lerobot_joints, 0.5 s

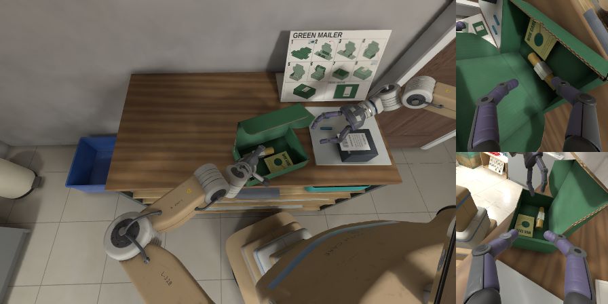R joints 87 65 -99 97 -34 42 128, 409 -222 166, 6 86 -51, 98 5 20, 44, tips 0 -32 146, 0 29 147. L joints 78 32 -90 114 -39 -26 96, 426 15 121, 38 -62 -68, -36 58 -73, 56, tips 0 42 147, 0 -31 147. Torso joints 488. Base. Camera 194 235 810, 39 -17 -91, -39 -92 0
{"right_j1.pos": 86.7, "right_j2.pos": 64.7, "right_j3.pos": -99.0, "right_j4.pos": 96.9, "right_j5.pos": -34.3, "right_j6.pos": 41.5, "right_j7.pos": 128.4, "right_grip.pos": 35, "right_thumb_x.pos": 0.0, "right_thumb_y.pos": -31.6, "right_thumb_z.pos": 146.1, "right_index_x.pos": 0.0, "right_index_y.pos": 28.5, "right_index_z.pos": 146.8, "left_j1.pos": 78.0, "left_j2.pos": 31.7, "left_j3.pos": -90.0, "left_j4.pos": 113.6, "left_j5.pos": -39.4, "left_j6.pos": -26.0, "left_j7.pos": 95.8, "left_grip.pos": 45, "left_thumb_x.pos": 0.0, "left_thumb_y.pos": 41.6, "left_thumb_z.pos": 147.1, "left_index_x.pos": 0.0, "left_index_y.pos": -31.3, "left_index_z.pos": 146.8, "t1.pos": 488.5, "forward.pos": 0.0, "left.pos": 0.0, "turn_left.pos": 0.0}

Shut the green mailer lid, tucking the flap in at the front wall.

{"right_j1.pos": 96.1, "right_j2.pos": 63.0, "right_j3.pos": -100.8, "right_j4.pos": 89.5, "right_j5.pos": -40.7, "right_j6.pos": 47.6, "right_j7.pos": 110.6, "right_grip.pos": 36, "right_thumb_x.pos": 0.0, "right_thumb_y.pos": -31.4, "right_thumb_z.pos": 146.1, "right_index_x.pos": 0.0, "right_index_y.pos": 30.1, "right_index_z.pos": 147.1, "left_j1.pos": 79.7, "left_j2.pos": 55.3, "left_j3.pos": -83.2, "left_j4.pos": 120.9, "left_j5.pos": -40.3, "left_j6.pos": -1.9, "left_j7.pos": 107.1, "left_grip.pos": 37, "left_thumb_x.pos": 0.0, "left_thumb_y.pos": 32.3, "left_thumb_z.pos": 146.5, "left_index_x.pos": 0.0, "left_index_y.pos": -31.0, "left_index_z.pos": 146.7, "t1.pos": 489.7, "forward.pos": 0.0, "left.pos": -0.2, "turn_left.pos": 0.0}
